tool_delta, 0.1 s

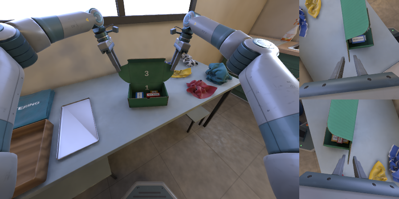R 152 307 644, -26 97 -3, -9 1 100, 30. L -201 297 615, 26 96 1, 8 -1 -100, 36. Base. Head 0 43. Camera 507, 0 69 73, 100 0 0

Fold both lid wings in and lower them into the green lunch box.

R500499500500500500470 L501500511501500501464 B500500500
